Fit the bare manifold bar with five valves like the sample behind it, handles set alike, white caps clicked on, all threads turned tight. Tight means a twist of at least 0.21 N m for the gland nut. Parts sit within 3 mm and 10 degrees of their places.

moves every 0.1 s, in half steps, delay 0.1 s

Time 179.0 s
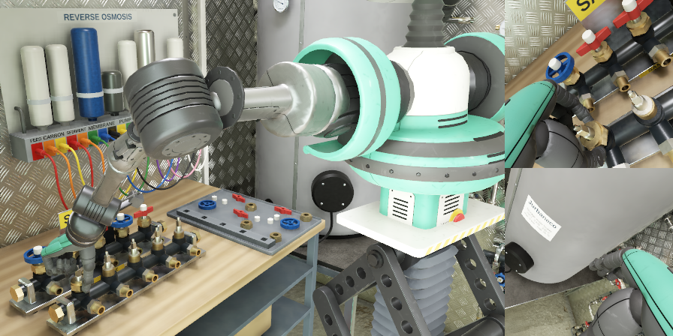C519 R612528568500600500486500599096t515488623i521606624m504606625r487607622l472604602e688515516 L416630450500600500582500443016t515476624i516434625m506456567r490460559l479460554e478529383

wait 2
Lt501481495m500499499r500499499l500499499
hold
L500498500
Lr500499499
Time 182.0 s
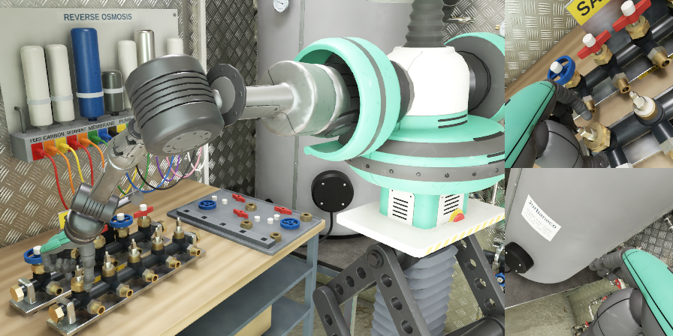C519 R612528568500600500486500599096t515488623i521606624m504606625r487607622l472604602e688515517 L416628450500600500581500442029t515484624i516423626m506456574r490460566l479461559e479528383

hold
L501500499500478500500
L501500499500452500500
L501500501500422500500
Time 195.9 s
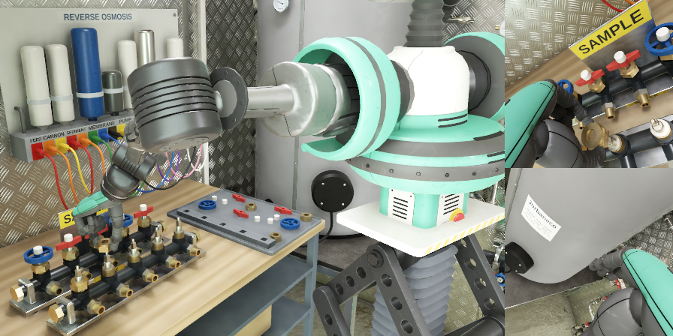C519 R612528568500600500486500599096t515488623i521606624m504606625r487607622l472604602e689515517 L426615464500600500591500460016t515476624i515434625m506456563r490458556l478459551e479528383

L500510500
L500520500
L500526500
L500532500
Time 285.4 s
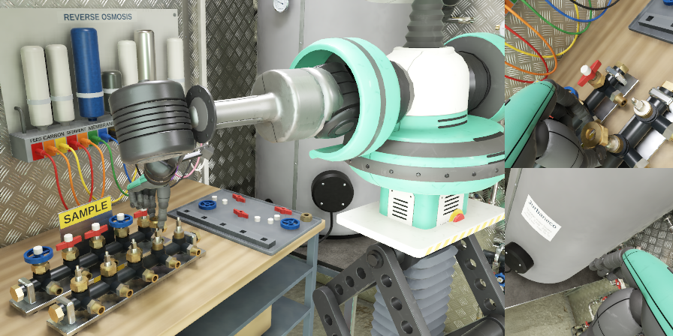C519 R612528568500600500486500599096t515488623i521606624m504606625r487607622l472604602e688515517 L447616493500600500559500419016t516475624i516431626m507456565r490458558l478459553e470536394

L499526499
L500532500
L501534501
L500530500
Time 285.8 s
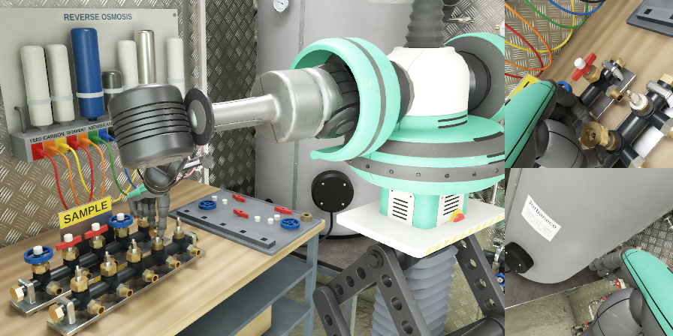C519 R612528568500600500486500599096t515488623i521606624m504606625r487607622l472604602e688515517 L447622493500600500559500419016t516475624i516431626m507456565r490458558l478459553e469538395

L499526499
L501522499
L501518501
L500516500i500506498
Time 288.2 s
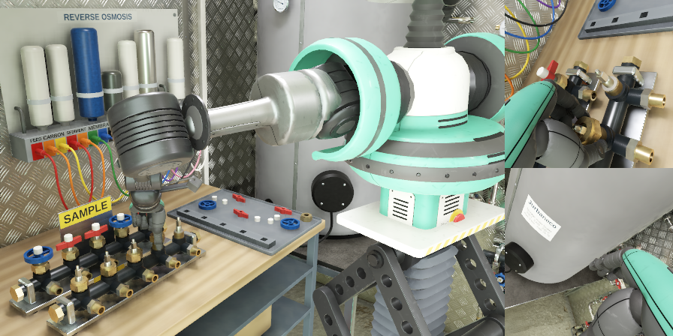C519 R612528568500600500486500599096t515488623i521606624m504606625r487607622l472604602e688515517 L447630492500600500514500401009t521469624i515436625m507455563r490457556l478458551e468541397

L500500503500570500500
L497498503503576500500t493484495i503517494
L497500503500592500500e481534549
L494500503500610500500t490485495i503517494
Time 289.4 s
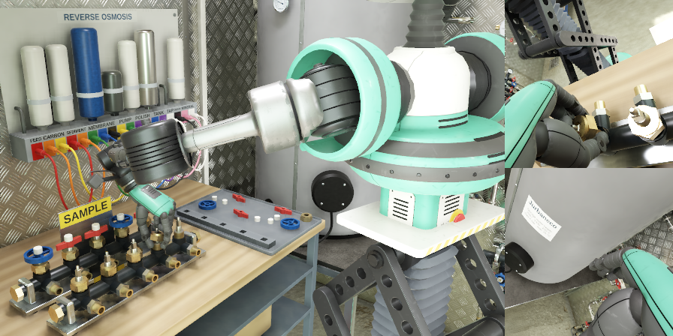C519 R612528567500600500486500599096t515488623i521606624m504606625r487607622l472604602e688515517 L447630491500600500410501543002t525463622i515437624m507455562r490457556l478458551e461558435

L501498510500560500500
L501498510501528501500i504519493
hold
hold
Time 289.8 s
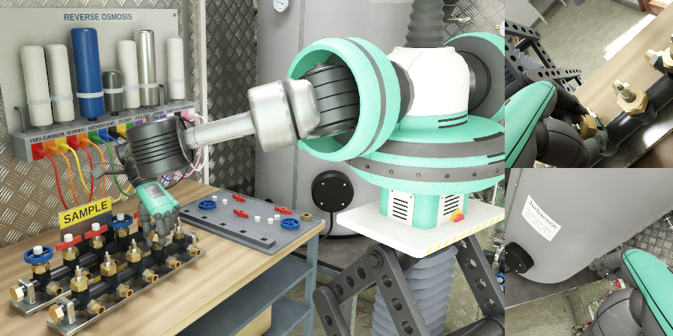C519 R612528568500600500486500599096t515488623i521606624m504606625r487607622l472604602e688515517 L446630492500600499429501571001t526462622i517438625m506455562r490457556l478458551e461558441

Lt492496499i500511496
Lt498499500i499501500
Lt500501500i499499500
Lt499502500i500499500
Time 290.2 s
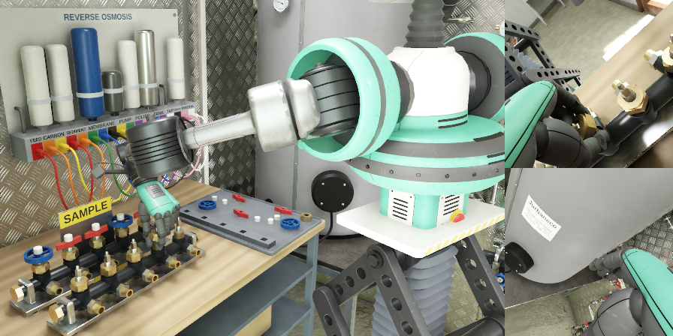C519 R612528568500600500486500599096t515488623i521606624m504606625r487607622l472604602e688515517 L447630492500600499430501571001t528462622i517436625m507455562r490457556l478458551e462557441

Lt498503500i500499499
Lt498502500i500500499m500500499
Lt494511501i499494500m500501503r500501502l501501502
Lt489519502i498489500m500501506r500501504l500501503
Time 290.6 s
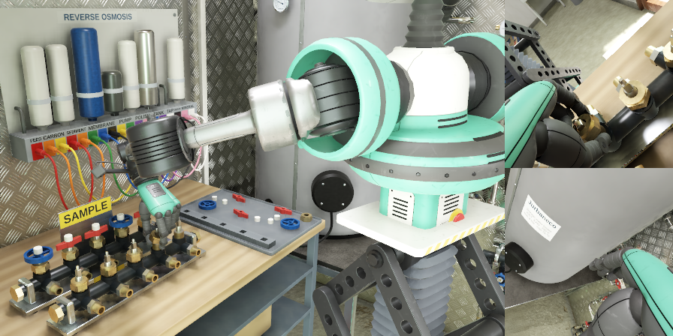C519 R612528568500600500486500599096t515488623i521606624m504606625r487607622l472604602e689515517 L447630493500600500430500571008t527466622i517432625m507455562r490457556l478458551e462557441

Lt489518502i498489501r500503505l501502505
Lt493509501i499495500m499500506r500501506l500501503
Li500501500m499500505r500500504l501502503
Li500502500m500501505r500500504l501501503
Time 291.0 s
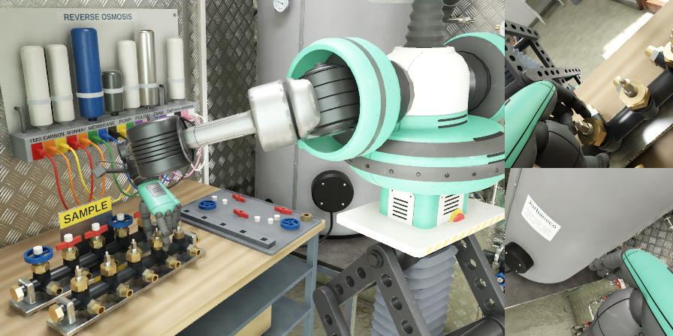C519 R612528568500600500486500599096t515488623i521606624m504606625r487607622l472604602e689515517 L447630493500600500430500571031t516484624i515421625m506456570r490460562l478460556e462557441

Lr500500502
L500498500r500500502
Lr500500501l500500501
Ll500500501
L500496500500490500500
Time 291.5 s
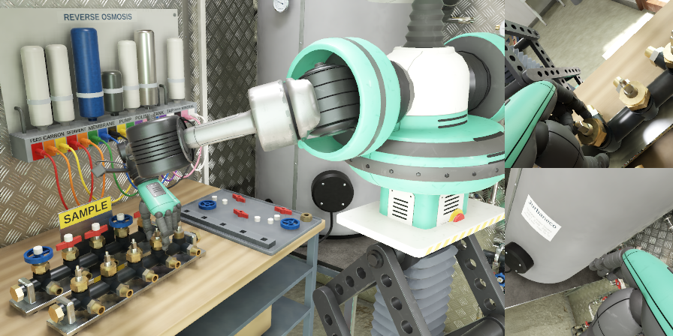C519 R612528568500600500486500599096t515488623i521606624m504606625r487607622l472604602e688515517 L447630493500600500430500571029t515484624i515423625m506457574r490460566l479461559e462557441

L504494499500462500500
L506492497501430499500
L503496497501402499500
L500498497500386500500e498492429
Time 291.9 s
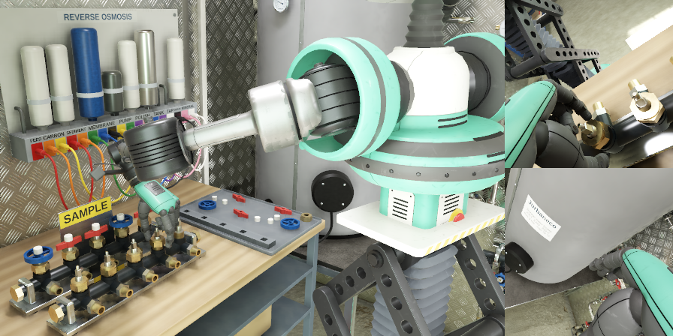C519 R612528568500600500486500599096t515488623i521606624m504606625r487607622l472604602e688515517 L448628493500600500411500545029t515484624i515423625m506457574r490460566l478461559e461558438

L499500499500380500500
L500498500501380501500
L500500500503380500500
L500500500503380500500
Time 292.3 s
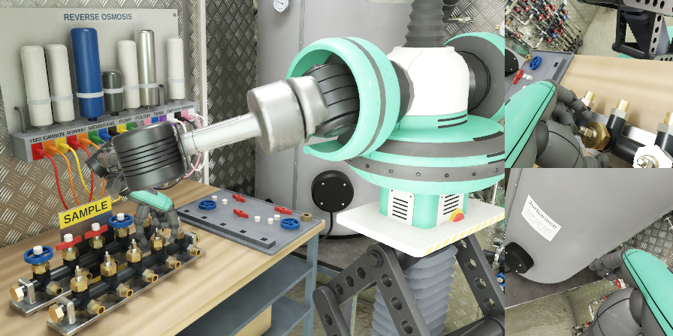C519 R612528568500600500486500599096t515488623i521606624m504606625r487607622l472604602e688515517 L447628493499600499407499465029t515484624i515423625m506457574r490460566l478461559e462556422

L499500499503378500500
L500498500501384501500
L501498499503398500500
L501500499503412500500
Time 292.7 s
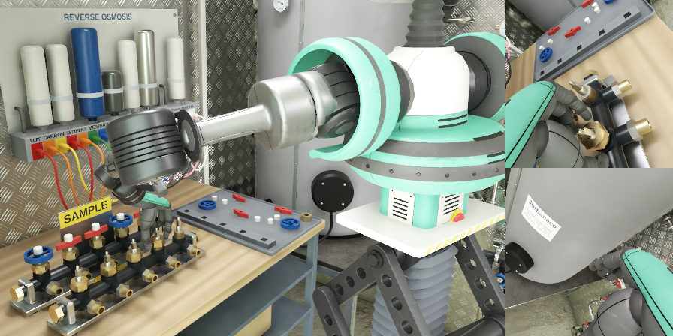C519 R612528568500600500486500599096t515488623i521606624m504606625r487607622l472604602e688515517 L447628493499600499462499408029t515484624i515423625m506457574r490460566l478461559e465547404

L501502499500424500500
L501500501500434500500
L501498501500440500500
L501500499500442500500
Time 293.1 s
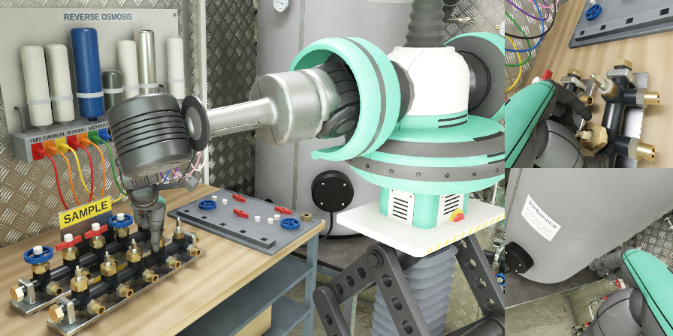C519 R612528568500600500486500599096t515488623i521606624m504606625r487607622l472604602e689515517 L447628493500600499512499401029t515484624i515423625m506457574r490460566l478461559e468541397

L501500499501438501500
L501500499501432501500
L500500500500424500500
L500502500500408500500
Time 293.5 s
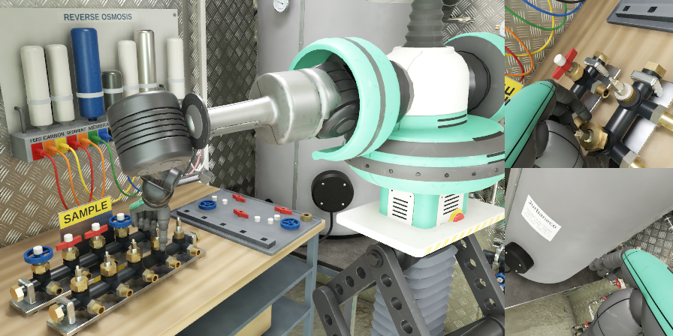C519 R612528568500600500486500599096t515488623i521606624m504606625r487607622l472604602e688515517 L447628493500600500554500416030t515484624i515423625m506456574r490460566l478461559e468540396

L501502499499390501500e483544542
L503500500500380503500
L503500503500380503500
L501500501499380501500
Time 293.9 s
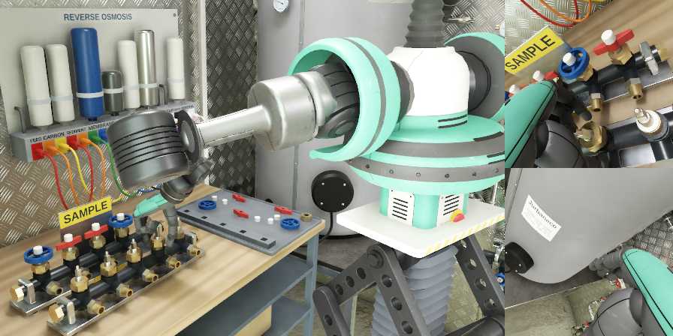C519 R612528568500600500486500599096t515488623i521606624m504606625r487607622l472604602e688515517 L447628493500600501597500475030t515484624i515423625m506456574r490460566l478461559e465548404

L503500500497382500500e491564596
L504500501496394501500
L504500501494416500500m499501500
L504500501496450499500
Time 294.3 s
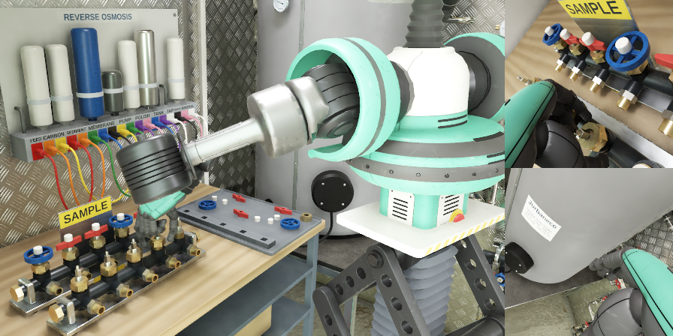C519 R612528568500600500486500599096t515488623i521606624m504606625r487607622l472604602e688515517 L447628493499600501587500550030t515484624i515423625m506456575r490460566l478461559e463560420

hold
L503500503499496499500
hold
L501500501t500497500i500503500m501500499
Lt500495500i500505500m501500500
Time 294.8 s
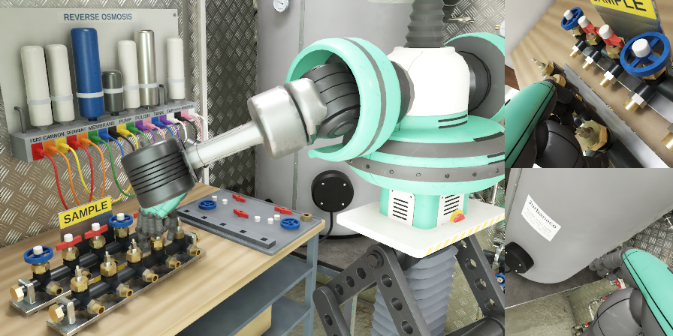C519 R612528568500600500486500599096t515488623i521606624m504606625r487607622l472604602e688515517 L447628493499600501578500562029t515484624i515423625m505457575r490460566l478461559e464563425

L501502499i500505500
Lt500496500i500505500
Lt500496500i500505500
Lt500496500i500505500
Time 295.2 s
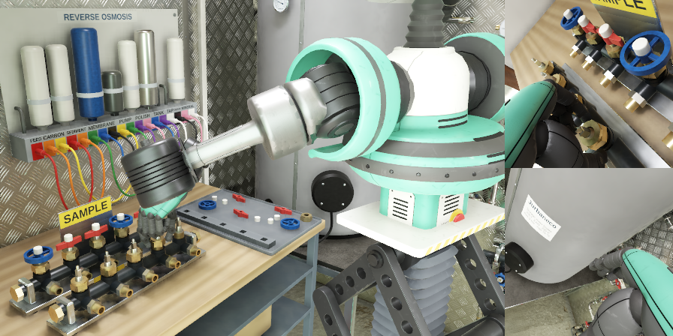C519 R612528568500600500486500599096t515488623i521606624m504606625r487607622l472604602e688515517 L447628492500600501578500562022t515479624i515428626m506457574r490460566l478461559e464563425

L500502500t500496500i500501500
Lt500496500
Lt500496500
Lt500497499i500507499
L500502500500504500500t500490497i501515496m500500497r500500498l501499498
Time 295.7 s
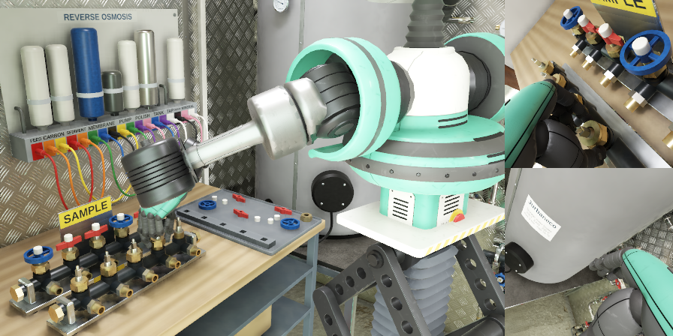C519 R612528568500600500486500599096t515488623i521606624m504606625r487607622l472604602e688515517 L447628492500600500579500562016t515474625i515430626m506457574r490460566l478461559e464563425

L499502501500530500500t501483495i503521494r500500497
L499500501500564500500t501481495i503521494m500500497r500500497l501500497
L500500500500594500500m500500497r500500497l500500498
L500500500500612500500m500500497r500500497l500500498
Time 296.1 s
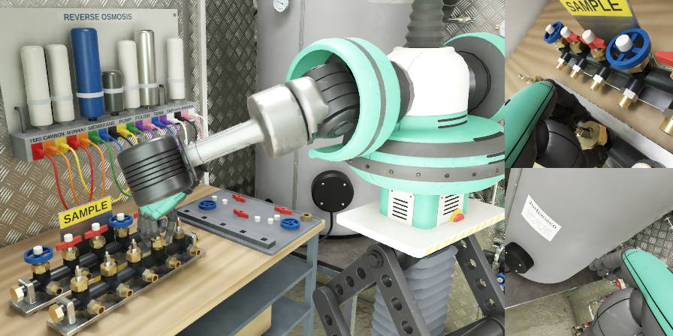C519 R612528568500600500486500599096t515488623i521606624m504606625r487607622l472604602e688515517 L447629492500600500593500537014t515474624i515433625m507456571r490460563l479460557e464561421

L500500500500622500500t501487497i502514496m500500497r500500497l500500498
L501500501500624497500m500500497r500500497l501499498
L501502501500622497500t501485496i503516496m500500497l501499498
L501502501501618499500t500482495i503519494m500500497r500499497l500499498
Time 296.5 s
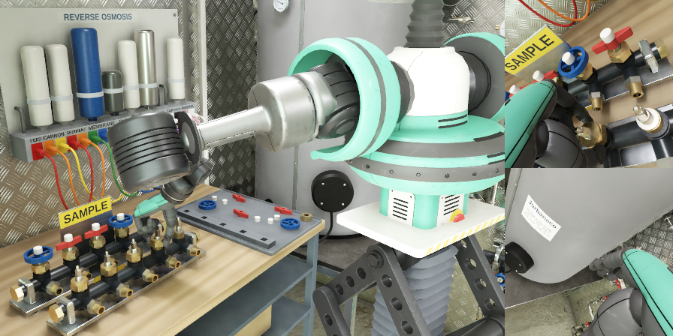C519 R612528568500600500486500599096t515488623i521606624m504606625r487607622l472604602e688515517 L447629492500600499589499455015t516474624i515433625m507456567r490460559l479460554e465549404

L503502500501600499500t501481495m500500497l500500498
L501500501501582499500i503520494l500499498
L501500501501568499500m500499498r500499499l500499499
L500500500501562499500
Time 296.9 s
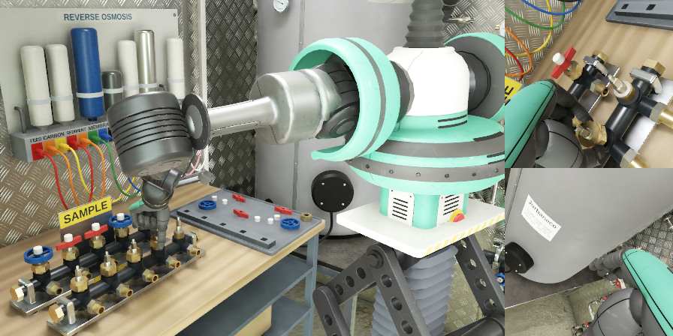C519 R612528568500600500486500599096t515488623i521606624m504606625r487607622l472604602e688515517 L447629493500600499542499409014t515474624i515433625m507456564r490459557l479459551e468541397

L500500500501558499500
L501500501500558500500t501484496i503517495r499499499
L501500501500560500500t499491498i502510498
L501502501500572500500t499493498i502509498r500499499
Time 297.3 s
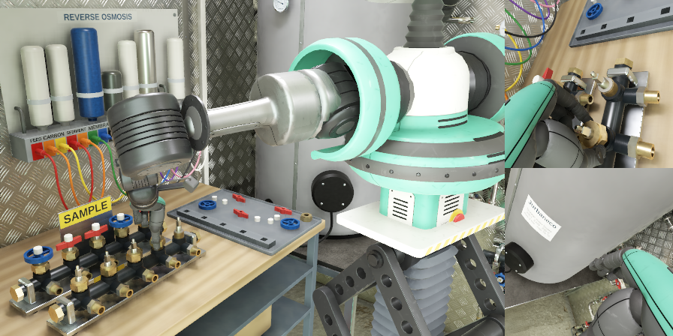C519 R612528568500600500486500599096t515488623i521606624m504606625r487607622l472604602e688515517 L447629492499600499503499400015t516474624i515433625m507455563r490458556l478458551e468541397

L501500501501584499500t499492498
L501500501501596499500t500490497i502511497e481534549
L501500501501608499500t500488497i502512497
L501500501500620500500t500490498i501510498
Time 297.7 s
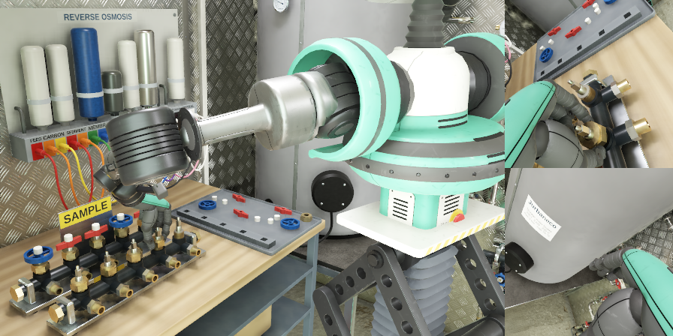C519 R612528568500600500486500599096t515488623i521606624m504606625r487607622l472604602e688515517 L447629492500600500446500416016t515475624i515433625m507455563r490457556l478458551e465546403

L501500501500624500500t500488497i501512497
L501500501499626501500t501485496i502514496
L501500501499626501500t500483495i502516495e491526607
L501500501497626500500t500481495i503517495
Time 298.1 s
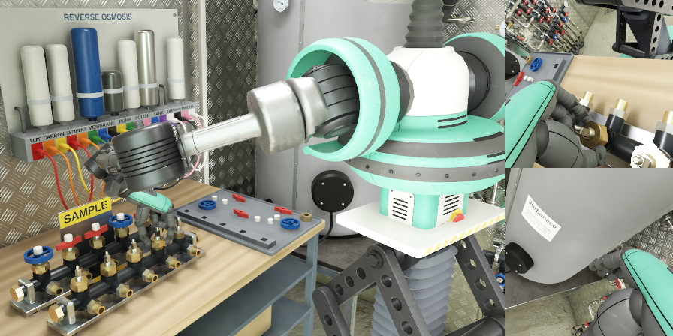C519 R612528568500600500486500599096t515488623i521606624m504606625r487607622l472604602e688515517 L447629493500600501401500486015t516475624i515434625m507455563r490457556l478458551e462556421

L500498500499624501500t500480494i503518494
L500498500499620501500
L500498500497606503500e501494544
L500500500497582503500
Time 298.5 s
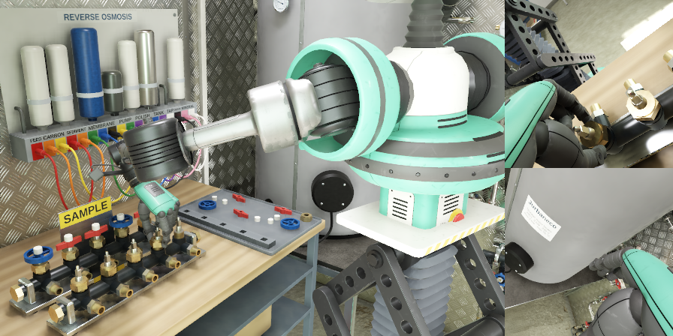C519 R612528568500600500486500599096t515488623i521606624m504606625r487607622l472604602e688515517 L447629492501600501424500565015t516474624i515434625m507455563r490457556l478458551e461558438

L500500500499544501500
L500498500500516503500
Lt498484496i502515496
Lt498488497i502512497
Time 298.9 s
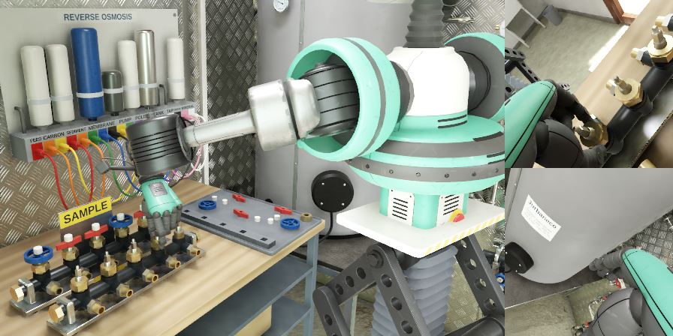C519 R612528568500600500486500599096t515488623i521606624m504606625r487607622l472604602e688515517 L447629492500600500445500583015t516474624i515433625m507455563r490457556l478458551e461557441

L500498500500500500500t499493499i501507499
Lt500498500i500502500
Lt501500500i500500499
Lt500501499i500499499
Lt500502500i500499500
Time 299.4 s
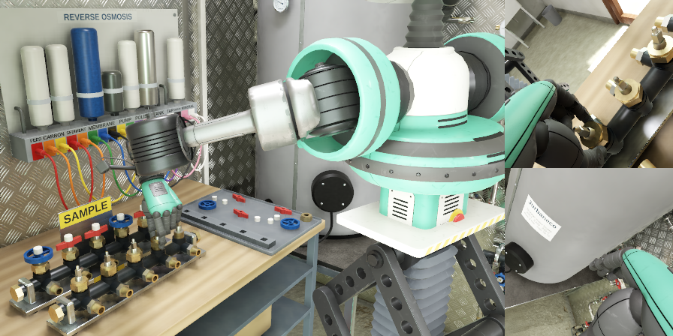C519 R612528568500600500486500599096t515488623i521606624m504606625r487607622l472604602e688515517 L447629492500600500445500583017t516475624i515432626m507455563r490457556l478458551e461557441

Lt500502500i500498500
Lt500506500i500493500m500501503r500501502l500501501
Lt499506500i500493500m500501507r500503503l500500503
L500500500m500502507r500502506l500501503
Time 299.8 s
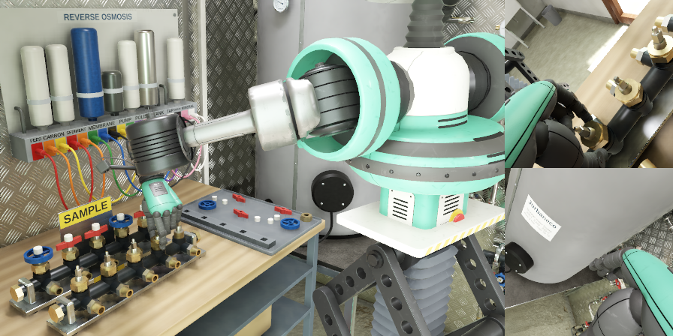C519 R612528568500600500486500599096t515488623i521606624m504606625r487607622l472604602e688515517 L447629492500600500445500584024t516480624i515426625m507456565r490458557l478459552e461557441

Li500498500m500500508r500501504l501502506
Lm499500506
Lm499499505r500500502
Lm499499504r500500502l500500502
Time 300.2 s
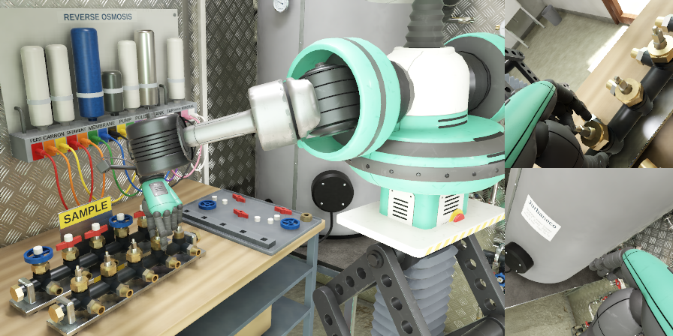C519 R612528568500600500486500599096t515488623i521606624m504606625r487607622l472604602e688515517 L447629493500600500445500584028t515483624i515423625m506457573r490460562l479461558e461557441

Lm500499503r500500502
L500500500r500500502
Lr500500502
L500498500500490500500r500500502
L499498501500462500500
L499498501500432500500m500500499
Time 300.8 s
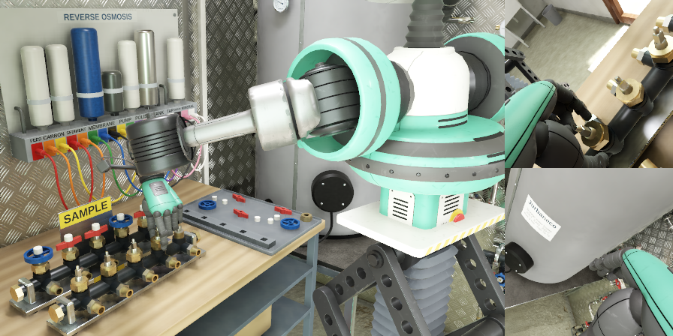C519 R612528568500600500486500599096t515488623i521606624m504606625r487607622l472604602e688515517 L448629493500600500443500582029t515483624i515423625m506456576r490460565l479461559e461557441

L500500500501404499500m500500498
L500500500503386500500e496496445
L500500500501378501500
L500498500500378500500
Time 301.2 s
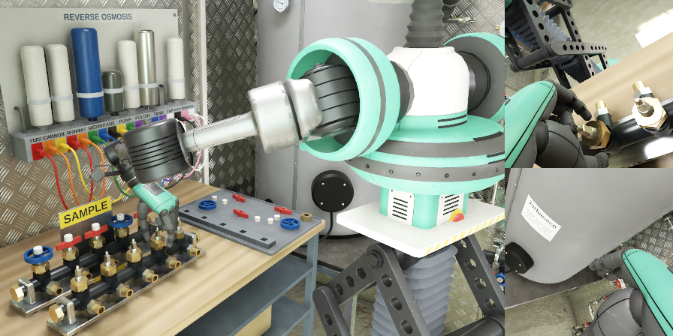C519 R612528568500600500486500599096t515488623i521606624m504606625r487607622l472604602e688515517 L447629493500600500406500535029t515483624i515423625m506456575r490460566l479461559e461558435

L501498499501378499500
L501498499503378500500
L500498500501378501500
L500500500501380501500
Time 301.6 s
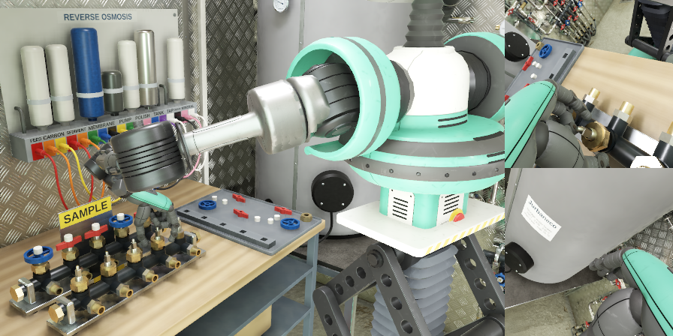C519 R612528568500600500486500599096t515488623i521606624m504606625r487607622l472604602e689515517 L447629493500600499412499452029t515483624i515423625m506456574r490460566l479461559e462554416

L500500500503388500500
L501500499503398500500
L501498499501414501500
L503498500501428501500
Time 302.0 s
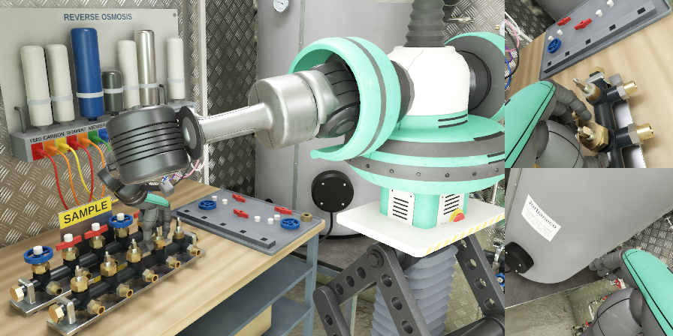C519 R612528568500600500486500599096t515488623i521606624m504606625r487607622l472604602e689515517 L447629493500600499472499404029t515483624i515423625m506456574r490460566l479461559e466545401

L503500500501436501500
L503500500501440499500
L503500500501440499500
L500500500500438500500
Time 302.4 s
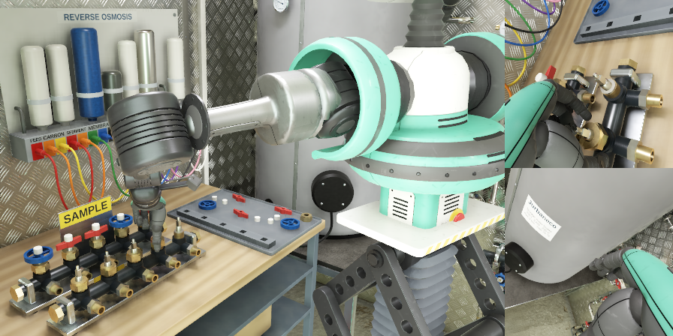C519 R612528568500600500486500599096t515488623i521606624m504606625r487607622l472604602e689515517 L447628493500600500519499402029t515483624i515423625m506456574r490460566l479461559e468540397

L500500500499434501500
L500502500499420501500m500501500
L500500500500406503500
L500500500500392503500e483544545
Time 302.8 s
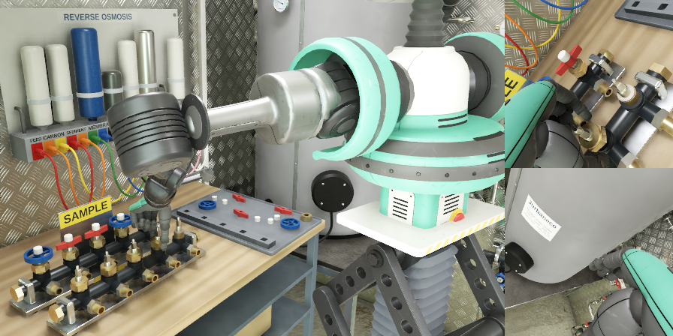C519 R612528568500600500486500599096t515488623i521606624m504606625r487607622l472604602e689515517 L447628493501600499561499421029t515483624i515423625m506456574r490460566l479461559e468541397

L500500500500382503500
L499500501499378501500
L501500501497376500500
L501500501497388500500
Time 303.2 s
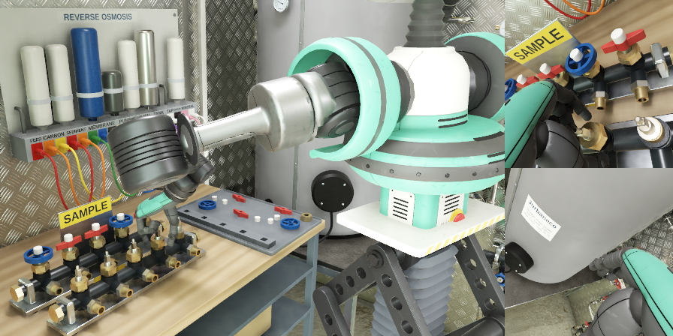C519 R612528568500600500486500599096t515488623i521606624m504606625r487607622l472604602e689515517 L447628493500600501599500488029t515483624i515423625m506457574r490460566l479461559e464552408

L503498500497404500500e498548578
L504500501497434500500m501500500
L504500501497468500500
hold
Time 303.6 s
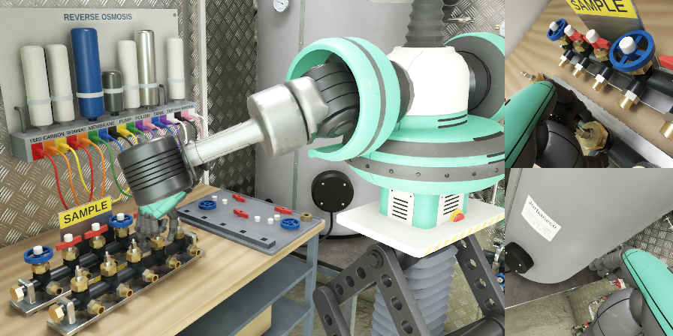C519 R612528568500600500486500599096t515488623i521606624m504606625r487607622l472604602e688515517 L447628493500600501586500552029t515483624i515423625m506456574r490460566l479461559e464562422

hold
Lm500501499
L500502500t500495500i500505500m499501500
Lm499500500
L500502500i500505500
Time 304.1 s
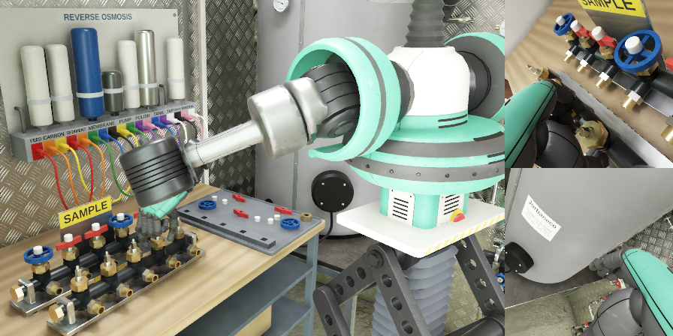C519 R612528568500600500486500599096t515488623i521606624m504606625r487607622l472604602e688515517 L447628493500600501584500555027t515482624i515424625m507456574r490460566l479461559e464562423

L500502500t500496500i500505500
Li500505500
L500504500t500497500i500505500
Lt500496500i500501500
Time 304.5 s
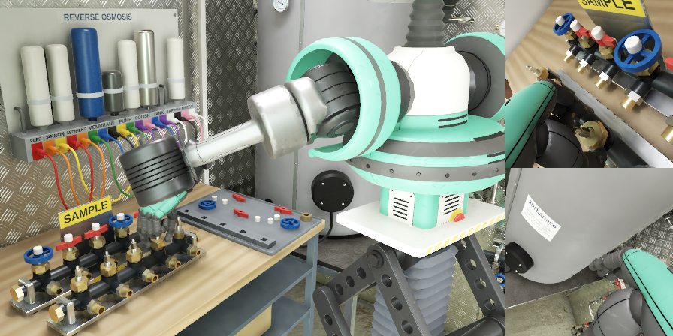C519 R612528568500600500486500599096t515488623i521606624m504606625r487607622l472604602e688515517 L447628493500600500584500555019t515477624i515430625m506456574r490460566l479461559e464562423

hold
Lt500501500i500502500
L500502500500504500500t500494499i501510498m500501500r500500499
L500502500500532500500t501486497i502517496m500500497r500500497l500500497
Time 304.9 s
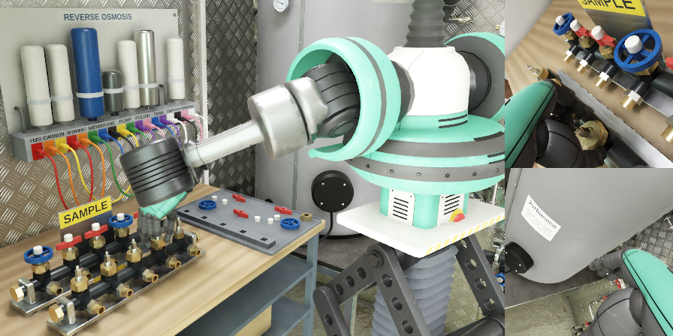C519 R612528568500600500486500599096t515488623i521606624m504606625r487607622l472604602e688515517 L447629492500600500584500555017t516475624i515430626m506456573r490460566l479461559e464562423

L500502500499564499500t501480494i503521493l501500497
L500502500499594499500m500500497r500500497
L500502500500612500500t501482495i503518495m500500497r500500497l501499498
L500502500501622499500t501486497i502514497m500500497l500500498
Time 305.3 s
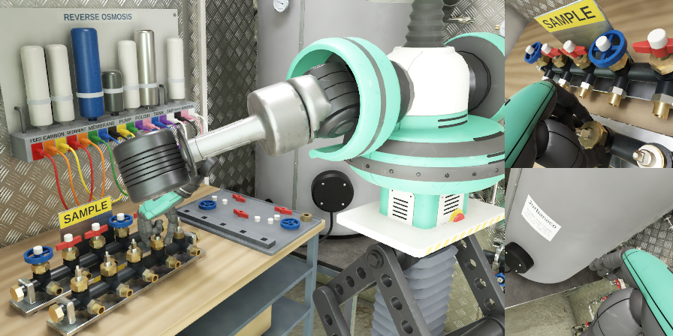C519 R612528568500600500486500599096t515488623i521606624m504606625r487607622l472604602e688515517 L447629492500600500598500519014t516474624i515433625m506456571r490460563l479461557e464558415

L501502501501622499500t501484496i502516496m500500497r500500497l500500498
L501502501501614499500t501482495i502518494m500500497r500500497l500500498
L501502501501604499500t501480494i503520493m500500497l500499498
L500502500501592499500m500500497r500499498l500499498
